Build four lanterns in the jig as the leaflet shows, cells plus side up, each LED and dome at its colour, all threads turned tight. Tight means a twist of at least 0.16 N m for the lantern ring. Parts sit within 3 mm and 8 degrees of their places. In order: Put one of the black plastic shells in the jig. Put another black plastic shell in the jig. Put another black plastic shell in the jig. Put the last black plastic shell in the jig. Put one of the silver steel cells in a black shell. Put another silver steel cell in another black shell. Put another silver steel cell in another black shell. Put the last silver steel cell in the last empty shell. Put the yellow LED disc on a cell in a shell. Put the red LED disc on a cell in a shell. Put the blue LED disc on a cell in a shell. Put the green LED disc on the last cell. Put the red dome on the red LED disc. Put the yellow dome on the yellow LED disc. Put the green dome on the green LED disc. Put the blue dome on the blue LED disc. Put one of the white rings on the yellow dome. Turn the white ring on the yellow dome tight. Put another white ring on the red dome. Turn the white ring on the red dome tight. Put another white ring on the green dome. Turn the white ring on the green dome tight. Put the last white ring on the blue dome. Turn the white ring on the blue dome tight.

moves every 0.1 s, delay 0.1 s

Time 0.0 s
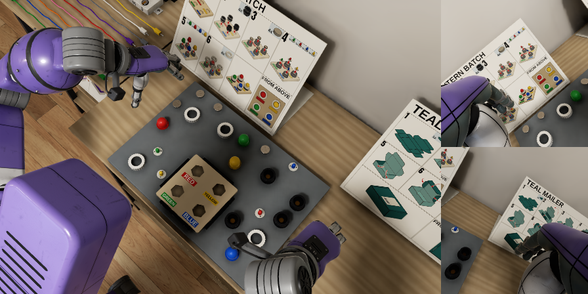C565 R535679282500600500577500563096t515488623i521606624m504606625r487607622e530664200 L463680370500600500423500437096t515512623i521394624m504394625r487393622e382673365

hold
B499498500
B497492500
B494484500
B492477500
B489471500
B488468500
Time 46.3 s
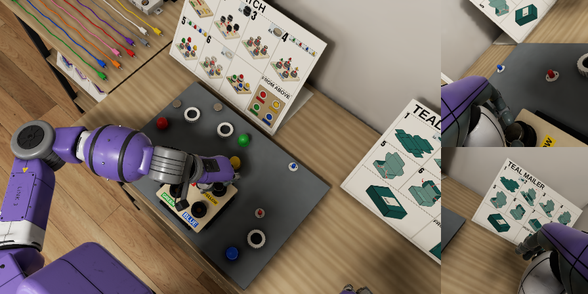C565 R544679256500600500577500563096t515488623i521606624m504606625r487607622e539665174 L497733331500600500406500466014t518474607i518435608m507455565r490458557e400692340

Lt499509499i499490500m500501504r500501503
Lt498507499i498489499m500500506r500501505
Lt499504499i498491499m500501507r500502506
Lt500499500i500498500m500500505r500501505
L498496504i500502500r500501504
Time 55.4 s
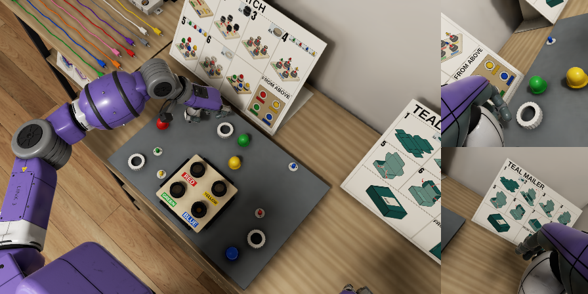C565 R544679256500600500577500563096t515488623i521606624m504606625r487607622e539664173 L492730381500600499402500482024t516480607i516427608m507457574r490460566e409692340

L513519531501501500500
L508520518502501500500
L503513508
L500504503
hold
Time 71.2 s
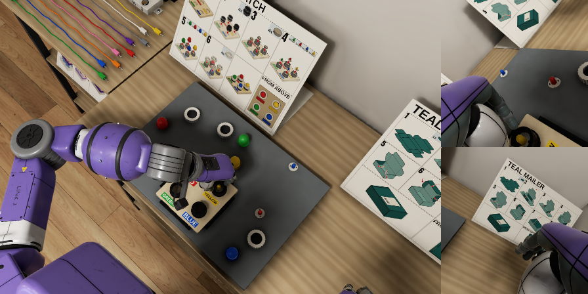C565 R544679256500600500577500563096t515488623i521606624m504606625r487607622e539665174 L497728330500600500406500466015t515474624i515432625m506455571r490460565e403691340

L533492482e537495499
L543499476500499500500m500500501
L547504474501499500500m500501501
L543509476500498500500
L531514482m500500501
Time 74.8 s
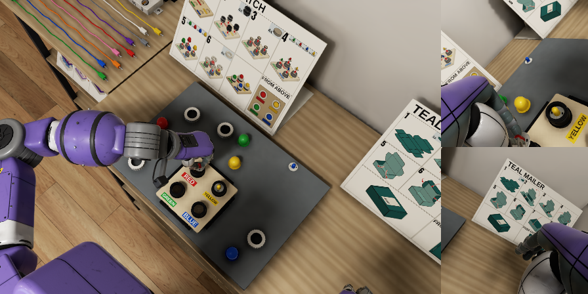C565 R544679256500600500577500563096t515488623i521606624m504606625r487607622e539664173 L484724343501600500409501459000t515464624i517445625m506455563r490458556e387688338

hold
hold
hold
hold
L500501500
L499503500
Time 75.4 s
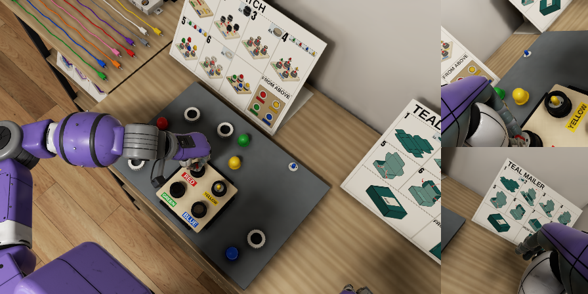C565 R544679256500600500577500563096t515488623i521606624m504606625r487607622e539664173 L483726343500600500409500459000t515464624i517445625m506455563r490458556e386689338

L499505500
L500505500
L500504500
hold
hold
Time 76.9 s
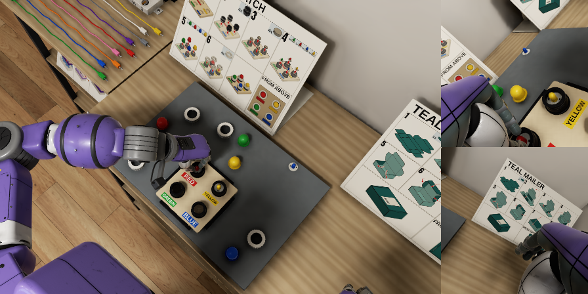C565 R544679256500600500577500563096t515488623i521606624m504606625r487607622e539664173 L483728343500600500409500459006t515468624i516440625m506455563r490458557e386689338

Lt500506500m500501507r500501505
Li499496500m500500504r500501506
Lm500500502
Lm500500502r500500503
L502498500
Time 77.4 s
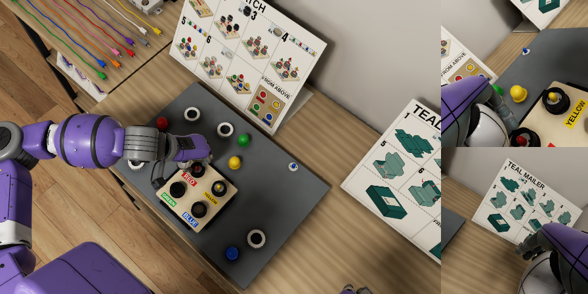C565 R544679256500600500577500563096t515488623i521606624m504606625r487607622e539664173 L483728343500600500409500459015t515474624i515432626m507457570r490460565e386689338

L509490501500501500500m500500502
L519483501500502500500m500500502
L535484502500503500500m500500502
L548491503500503501500m500500502
L554496503500503501500m500500502e553498503
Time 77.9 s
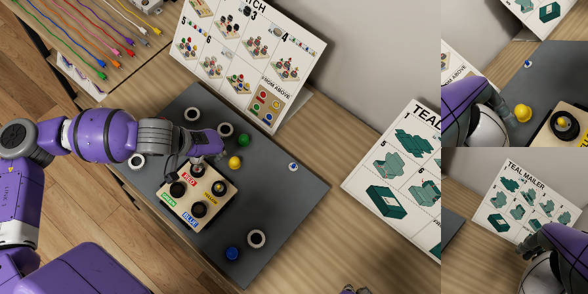C565 R544679256500600500577500563096t515488623i521606624m504606625r487607622e539664173 L496722344500600500408500462015t515474624i515432626m507457573r490459566e400689340

L556498503500503500500m500499502e554496499
L556499504501503499500
L556501503501504499500
L556505503501504499500
L554507504501503499500
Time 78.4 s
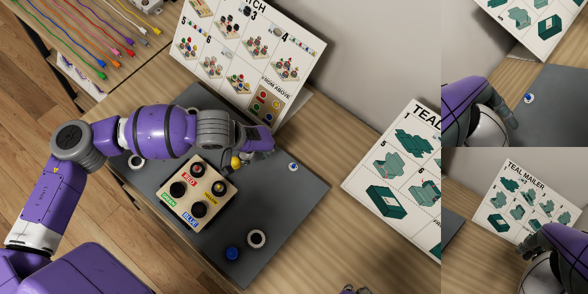C565 R544679256500600500577500563096t515488623i521606624m504606625r487607622e539665174 L525723346499600500405499468015t515474624i515432626m507456575r490459566e429688336

L554510504501503499500
L549514503500503499500
L534519502501503499500
L520519502501502499500
L508512502
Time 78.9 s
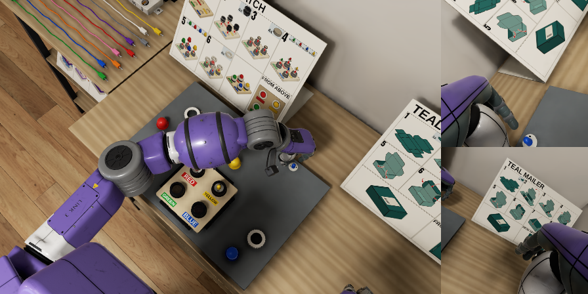C565 R544679255500600500577500563096t515488623i521606624m504606625r487607622e539665174 L546730347499600500404499473015t515474624i515432626m507456575r490459566e451690325

hold
hold
L500503500t500499500i500501500
L500507501t500495500i500505500
L500510501
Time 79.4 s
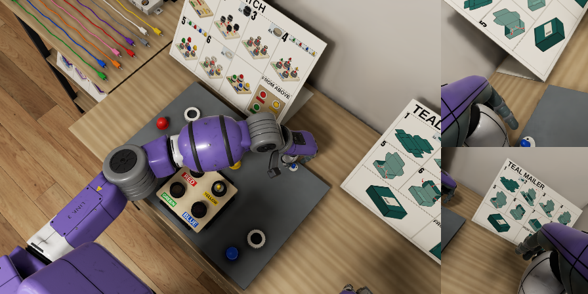C565 R544679256500600500577500563096t515488623i521606624m504606625r487607622e539665174 L547732347500600500404500473013t515473624i515434626m507456575r490459566e451691324

L499510500t500495500i500506500
L499507500t500496500i500506500
L500504500t500496500i501506500
Lt500496500i501506500
Lt500496500i501506500
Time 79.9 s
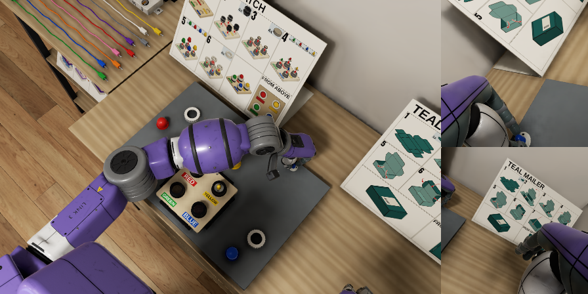C565 R544679256500600500577500563096t515488623i521606624m504606625r487607622e539665174 L546736347500600500404500473002t515466624i516443626m507456575r490459566e451693324

Lt500495500i501506500
Lt500496499i500505498m500500499
Lt501492497i501508496m500500497r500500498
Lt501491497i502509496r500500497
Lt501489497i502510497m500500497
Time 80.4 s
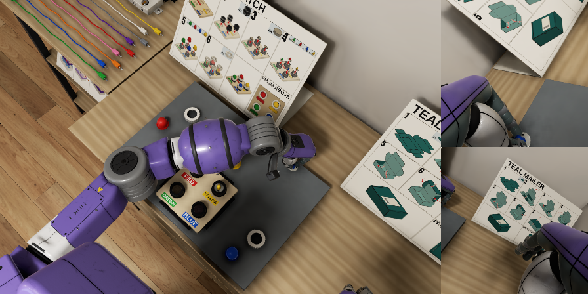C565 R544679256500600500577500563096t515488623i521606624m504606625r487607622e539665174 L546736347500600500404500473000t515464624i516445625m507456572r490459564e451693324

L499501500t501490497m500500497r500500497
Lm500500497r500500497
hold
Lm500500497r500500497
hold
L498495499m500500497r499499497e498494502
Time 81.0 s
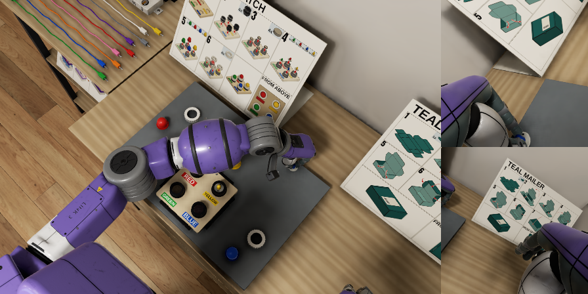C565 R544679256500600500577500563096t515488623i521606624m504606625r487607622e539665174 L546736347500600500404500473000t515464624i517445626m507456567r490459559e450693325

L494485497500501500500
L485478492500502500500m500500497
L471479485500502500500m500499498r500499499
L461481481500502500500
L456486479500502500500
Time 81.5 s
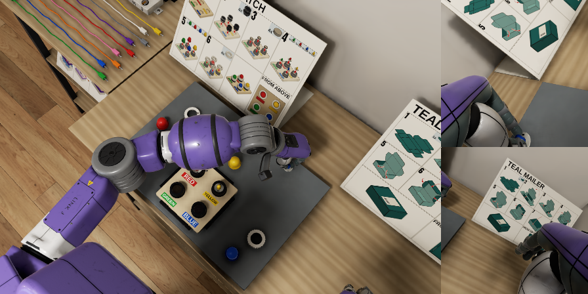C565 R544680256500600500577500563096t515488623i521606624m504606625r487607622e539665173 L538727343500600501403501475000t515464624i517445626m507455563r490458556e438690332

L454490477499502501500e457498517
L454493477499502501500e456495514
L454495477499502501500
L454496477499502501500
L453497477499503501500
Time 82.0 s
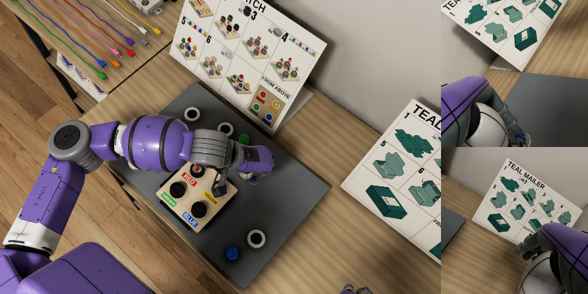C565 R544679256500600500577500563096t515488623i521606624m504606625r487607622e539665173 L514723331500600501402501478000t515464624i517445626m507455563r490457556e415689339

L453499477
L454502477499502501500
L455503477499502501500
L461505480499502501500e466497497
L472509486499502501500
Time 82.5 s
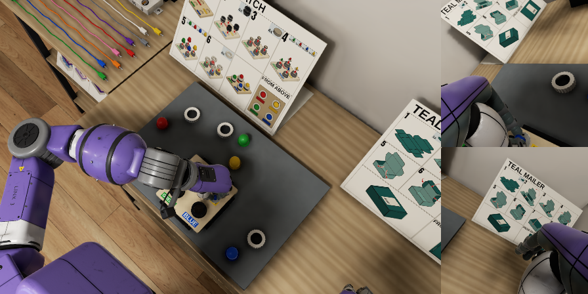C565 R544679256500600500577500563096t515488623i521606624m504606625r487607622e539664173 L490723319500600501402500482000t515464624i517445626m507455563r490457556e395689339

L485509492
L494506497
hold
hold
L500500500
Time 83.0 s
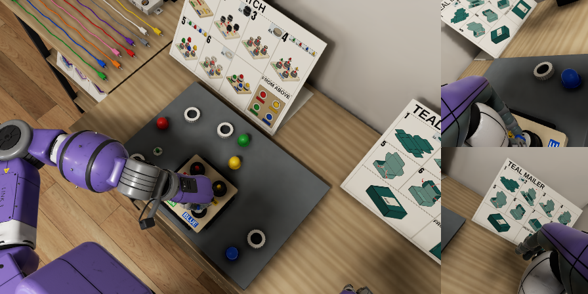C565 R544679256500600500577500563096t515488623i521606624m504606625r487607622e539664173 L485726317500600500401500483000t515464624i517445626m507455563r490457556e391689339

L500501501
L500503501
L500505501
L500506501t502491497m500500499r500499500
hold
L500501500
